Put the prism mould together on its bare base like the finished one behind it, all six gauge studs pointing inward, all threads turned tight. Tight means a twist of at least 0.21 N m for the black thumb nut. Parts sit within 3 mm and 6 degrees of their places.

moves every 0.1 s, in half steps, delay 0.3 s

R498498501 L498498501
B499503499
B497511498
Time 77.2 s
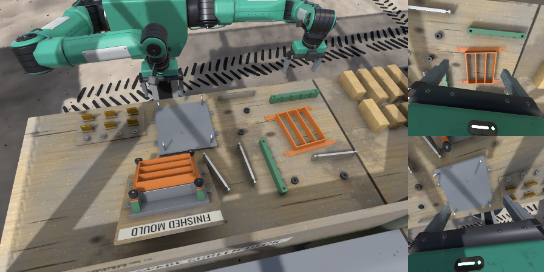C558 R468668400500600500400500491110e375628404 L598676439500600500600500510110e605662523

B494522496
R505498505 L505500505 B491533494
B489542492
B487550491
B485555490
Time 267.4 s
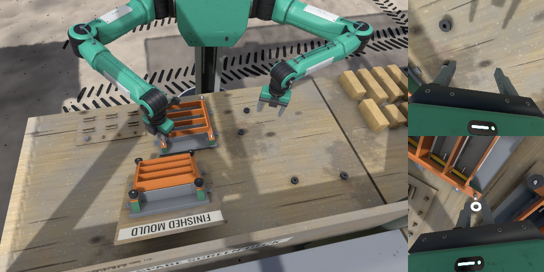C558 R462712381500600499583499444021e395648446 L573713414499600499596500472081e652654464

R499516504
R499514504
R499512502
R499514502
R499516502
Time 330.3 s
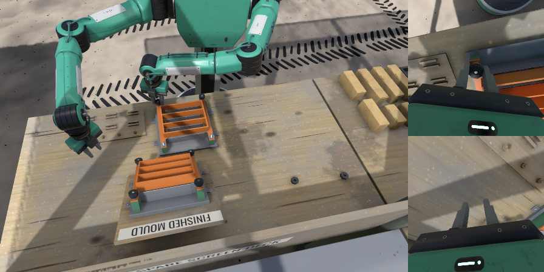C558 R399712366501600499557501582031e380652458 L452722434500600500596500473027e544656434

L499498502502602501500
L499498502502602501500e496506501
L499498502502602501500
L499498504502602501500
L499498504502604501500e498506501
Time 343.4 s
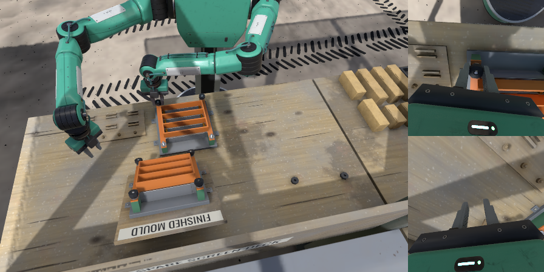C558 R399712366501600499557501582031e380653458 L452723434500600500600500499027e544656434

L499498504502600501500
L499498504502600501500
L499498504502600501500e498506501
L499498504502600501500
L501498504502602501500
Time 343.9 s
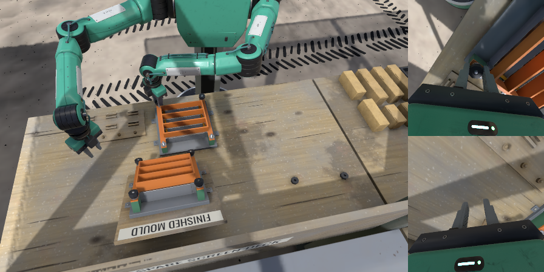C558 R399712366500600499557501582031e380652458 L452723434500600500558500418027e544658434

L499498504502602501500e498506499
L499498504502600501500
L499498504502598501500
L499498504502598499500e496504501
L499498504502602499500
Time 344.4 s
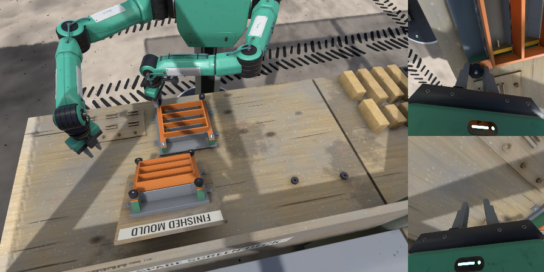C558 R399712366501600499557501582031e380652458 L452723434500600499465499406027e544659434

L499498504502602499500
L499498504502600499500e496504501
L501498504502600499500
L501498504502600499500
L501498504502602499500e496502501
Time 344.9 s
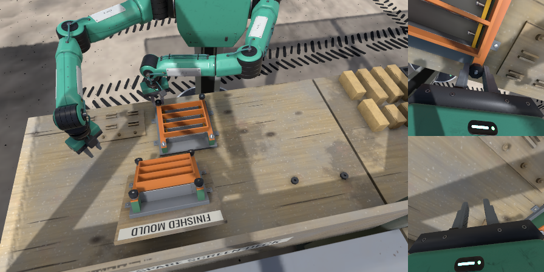C558 R399712366500600499557501582031e380652458 L452723434500600499403499475027e544660434

L499498504501578498500
L499498504500536500500
L499498504500510500500
hold
hold
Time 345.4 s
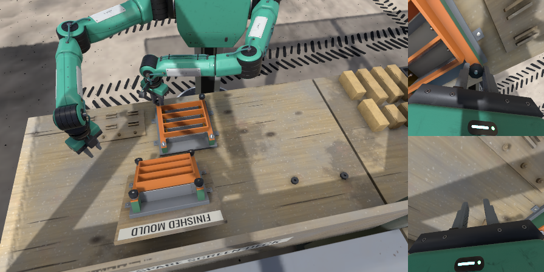C558 R399712366500600499557501582031e380653458 L452723434500600500415500552027e544660434

L499498504500516500500
L499498504500528500500
L499498504500522500500
hold
hold
L499498504499504502510
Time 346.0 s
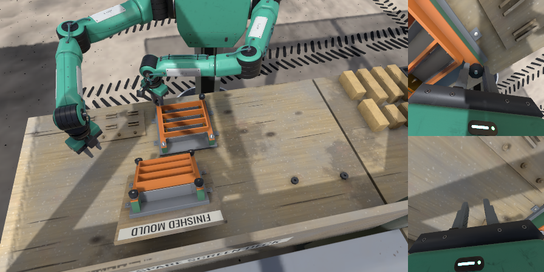C558 R399712366501600499557501582031e380653458 L452723434500600500421500561027e544660434

hold
hold
hold
hold
hold
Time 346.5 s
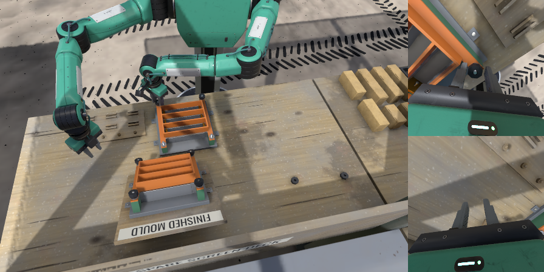C558 R399712366501600499557501582031e380653458 L451723434500600500423500564037e544660434

hold
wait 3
L504496501
hold
hold
hold
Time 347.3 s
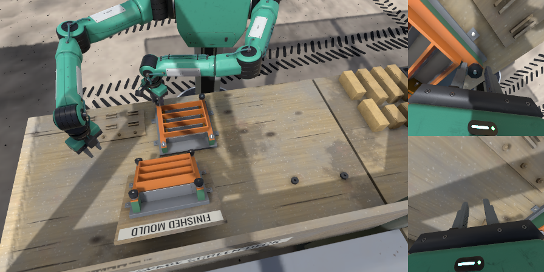C558 R399712366501600499557501582031e380653458 L452723434500600500424500564037e544660434

L501490502
L504478501
L508466500500498500500
L516458494500492500515
L537466479500480500500e534478491
L559478467500468500500
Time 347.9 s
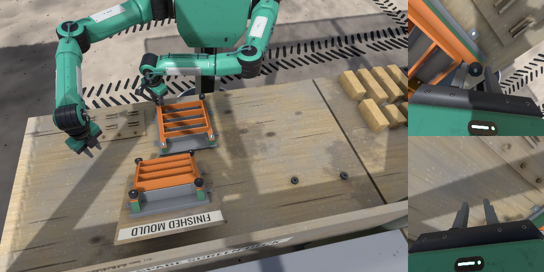C558 R399712366501600499557501582031e380653458 L452721434500600500424500564037e545659434

L580490454500460500500
L591496449500454500500
L596498446500450500500e589500488
L594498446500450500500e583498493
L592498447500450500500e578494497
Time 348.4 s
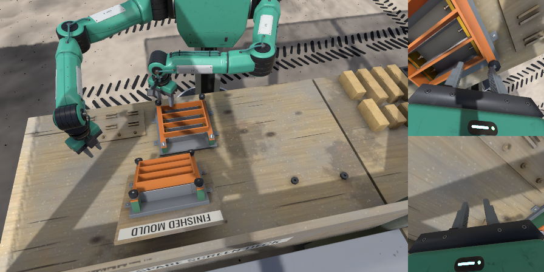C558 R399712366501600499557501582031e380653458 L464714426500600500411500545052e557655431

L592498447500450500500
L594496446500450500500
L594498448500452500500
L594500448501452498500
L592498447501452498500e561500511
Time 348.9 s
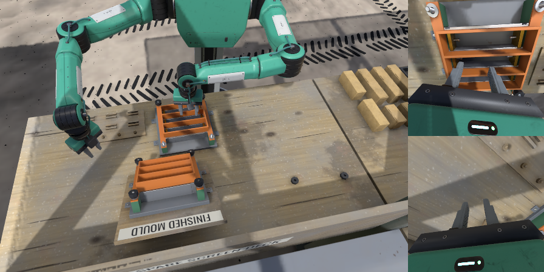C558 R399712366501600499557501582031e380653458 L490713411499600500400499498052e582653429

L594498446500450500500e561498513
L594500446498450499500e560498517
L594506448498452499500e553502517
L593506445500450500500
L590508447500450500500
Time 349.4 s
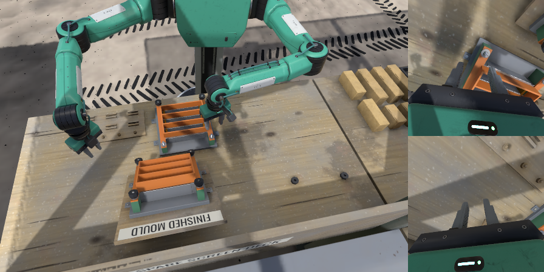C558 R399712366501600499557501582031e380652458 L517713396499600500412499452052e602654433

L592514447500452500500
L594516448500452500500
L594516448500452500500e528506512
L592514447498452499500
L592514447498450499500
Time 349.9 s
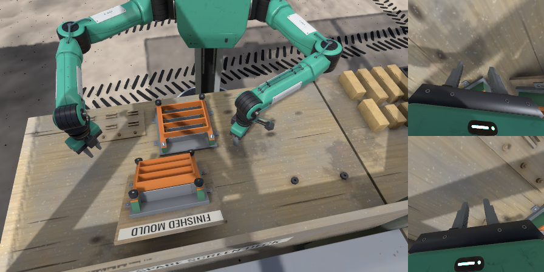C558 R399712366501600499557501582031e380653458 L542716380499600500444499417052e616656438

L592516447500452500500
L593514445500452500500
L590512447498452499500e497510497
L592514447499450498500e488506492
L589514451501452498500
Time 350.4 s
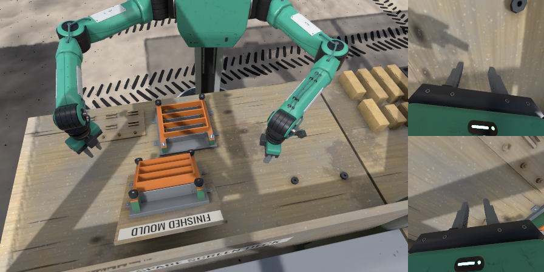C558 R399712366501600499557501582031e380653458 L569721365499600500489500401052e623658441

L580512454500458500500
L560508465498468499500
L537502479498480499500
L515500492498492499500
L504498501498498499500
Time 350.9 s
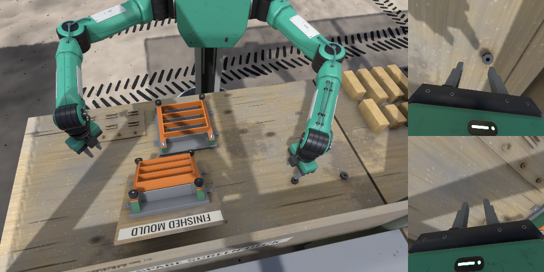C558 R399712366500600499557501582031e380653458 L593726351499600501534501406052e621661440

hold
hold
hold
hold
L497498503
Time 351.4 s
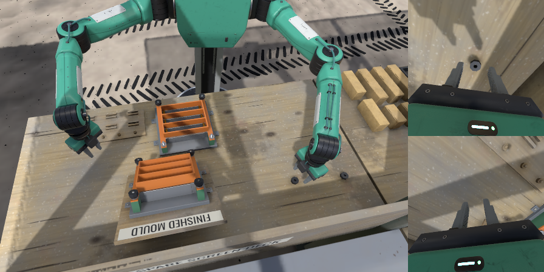C558 R399712366500600499557501582031e380653458 L598726348499600500543500410052e619662439

hold
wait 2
L496508501500500500492
L490518497
L489526495
L491532495
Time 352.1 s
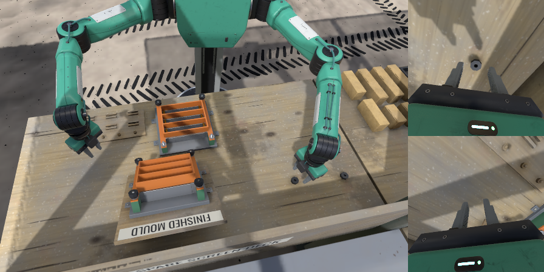C558 R399712366500600499557501582031e380653458 L598726348499600500543500410052e619662439

L494532500
L499528502
L501520502
L501512502
hold
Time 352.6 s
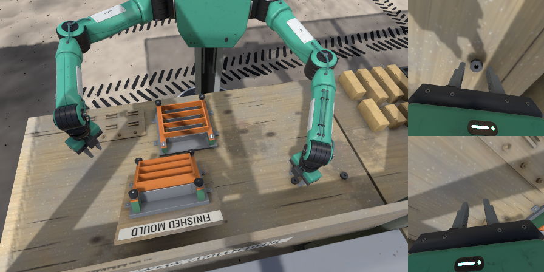C558 R399712366501600499557501582031e380653458 L595734346499600500543500410044e615667437

L501500504
L501498504500500500460
L501498502500500500460
L499498502500500500460
hold
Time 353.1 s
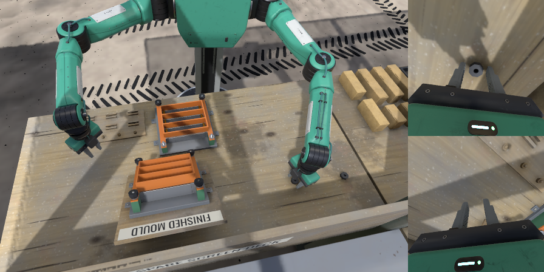C558 R399712366501600499557501582031e380653458 L595737346500600500543500410044e615668437

hold
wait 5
L503498505
hold
hold
hold
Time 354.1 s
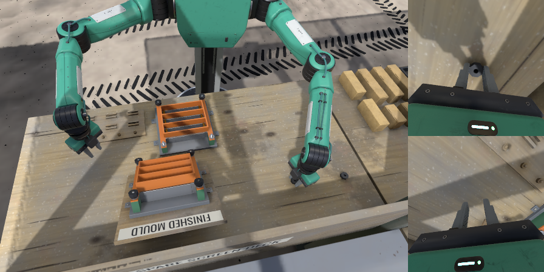C558 R399712366500600499557501582031e380653458 L595737346500600500543500410027e614669437

L501492502
L499482504e491490495
L496472507500496500500e496480499
L488464511500490500500e499482498
L467464522500472500500
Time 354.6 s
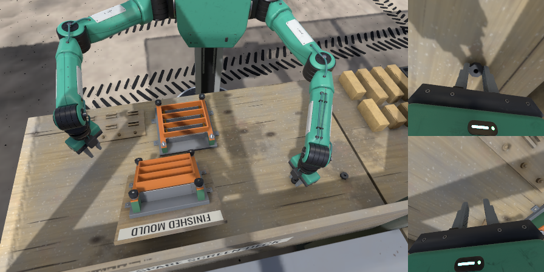C558 R399712366500600499557501582031e380653458 L596737346500600500543500410027e615668437

L445468534500452500500
L425472543500438500500
L413474550499430502500e502482499
L408474553499424502500
L408474553502424501500
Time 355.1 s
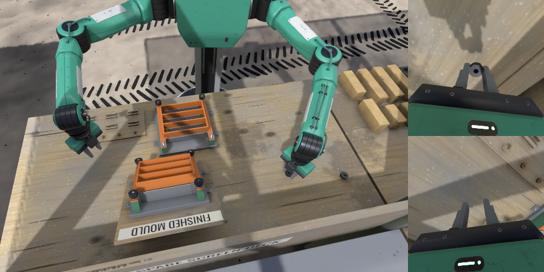C558 R399712366500600499557501582031e380653458 L586728352500600499566500425027e618663439

L406474552502424501500
L408474553501422502500e476486489
L410476553499422502500e472482488
L410476551500424500500e463482485
L410476551500424500500
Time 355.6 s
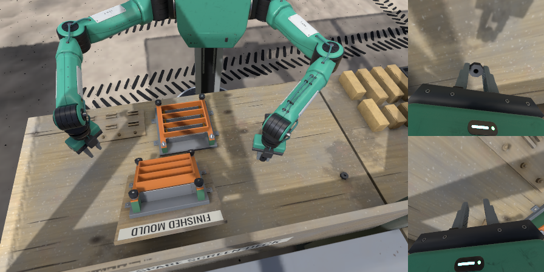C558 R399712366501600499557501582031e380653458 L560721365500600500599500487027e618658438

L411474549500424500500
L408476553499422502500
L410474551499424502500e448480485
L415476551500428500500
L422478546500434500500
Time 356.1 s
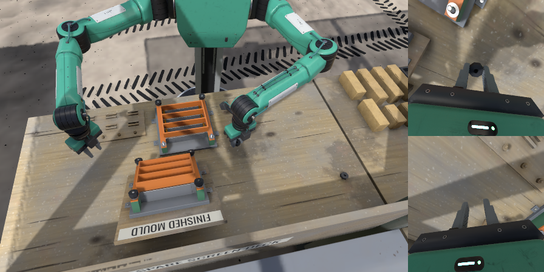C558 R399712366501600499557501582031e380653458 L534715379500600500582500557027e609653435

L443484534499450502500
L467488522499468502500
L487494511501484502500
hold
L501500502500500500500
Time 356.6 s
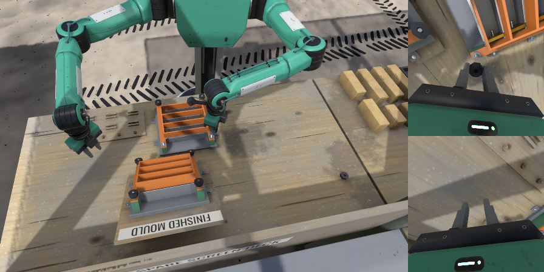C558 R399712366501600499557501582031e380653458 L513710390500600499537501593027e597648432

hold
hold
L503502503
L504508501
L504516501
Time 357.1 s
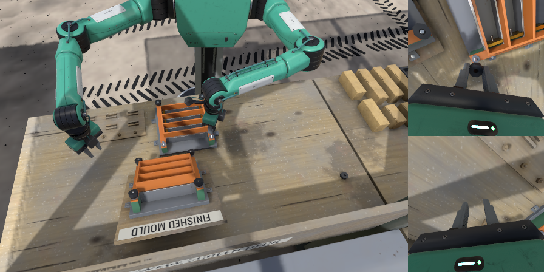C558 R399712366501600499557501582031e380653458 L512710390499600500533500594027e595648432

L502520501
L502520501498498499500
L502518501498492499500
L501516502500478500500e492506498
L503514503500464500500e492504498
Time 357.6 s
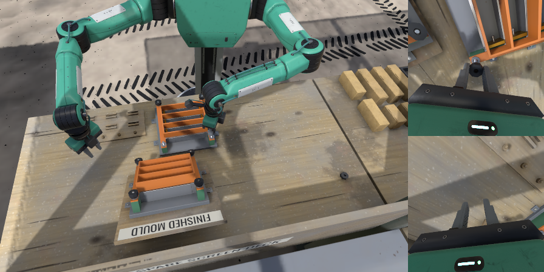C558 R399712366501600499557501582031e380653458 L512714390500600500533500594027e595650431

L503514503498458501500e498504499
L501516502499458502500
L502514501500460500500
L502512501500468500500
L501506502500482500500
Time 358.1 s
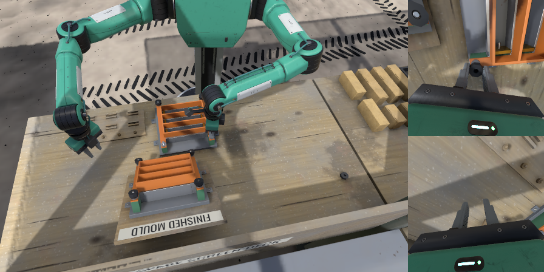C558 R399712366501600499557501582031e380653458 L512718390500600499509501600027e595651431

hold
hold
L501502502500544500500
L501502502500588500500e498506499
L501502502500602500500
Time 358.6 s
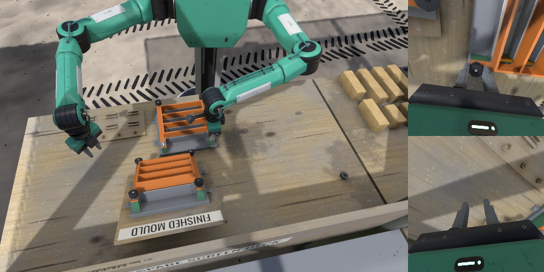C558 R399712366501600499557501582031e380653458 L512721390500600500485500599027e594652431

L501502502500602500500
L503502503500602500500e498506499
L503502503500606500500
L503502503501606498500
L503502503501604498500
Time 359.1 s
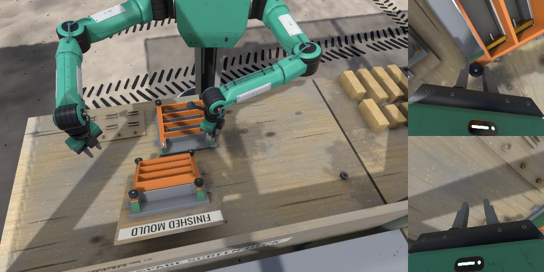C558 R399712366501600499557501582031e380653458 L512721390500600499560501580027e595654431

L503502503501602498500e494506498
L503502503501602498500
L503502503501604498500
L503502503501604498500e492506498
L503502503501604498500
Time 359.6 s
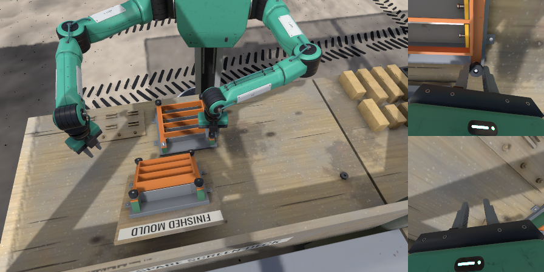C558 R399712366501600499557501582031e380653458 L512721390499600499600501495027e595655431

L503502503499602498500
L503502503499602498500e490506497
L503502503499602498500
L503502503499602498500e490504497
L503502503499602498500
